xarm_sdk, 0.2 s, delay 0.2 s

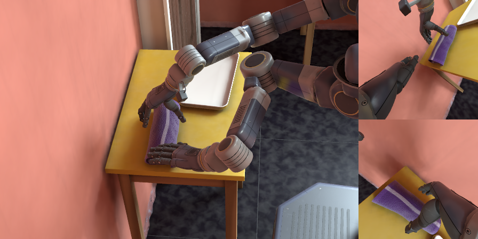R 604 78 826, -10 -2 -99, 98 18 -10, 96, tips 15 -12 123, 21 106 124, 4 106 125, -13 107 122, -28 105 102. L 494 296 853, 26 2 -97, -87 44 -22, 30, tips 55 -103 75, 27 -143 97, 4 -154 102, -17 -145 97, -40 -123 85. Base. Camera 224 1228 2008, 20 -69 -70, -97 -21 -7
right.set_servo_cartesian([603.8, 77.7, 826.4, -174.1, 0.2, 100.6])
right.set_gripper_position(850)
right.move_thumb(15.4, -12.0, 122.9)
right.move_index(21.4, 105.7, 124.2)
right.move_middle(3.7, 105.8, 125.0)
right.move_ring(-12.6, 106.6, 121.7)
right.move_little(-28.2, 104.6, 102.1)
left.set_servo_cartesian([494.1, 296.2, 852.8, -167.0, 7.4, -115.4])
left.set_gripper_position(265)
left.move_thumb(55.0, -103.4, 74.7)
left.move_index(27.0, -143.0, 97.3)
left.move_middle(4.3, -153.7, 101.9)
left.move_ring(-17.2, -145.1, 97.5)
left.move_little(-40.0, -122.7, 85.0)
base.move(0.0, 0.0, 0.0)

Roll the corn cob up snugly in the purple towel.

right.set_servo_cartesian([605.1, 78.6, 783.9, -174.0, 0.2, 97.8])
right.move_thumb(15.4, -11.9, 122.9)
right.move_index(21.3, 105.4, 124.2)
right.move_middle(3.8, 105.8, 125.0)
right.move_ring(-12.5, 106.8, 121.6)
right.move_little(-27.9, 104.5, 102.5)
left.set_servo_cartesian([494.1, 296.3, 852.7, -167.0, 7.4, -115.4])
left.move_thumb(55.1, -103.5, 74.6)
left.move_index(26.9, -143.0, 97.3)
left.move_middle(4.8, -153.2, 102.0)
left.move_ring(-17.1, -144.2, 97.8)
left.move_little(-40.1, -122.8, 84.7)
base.move(-0.1, 0.0, 0.0)
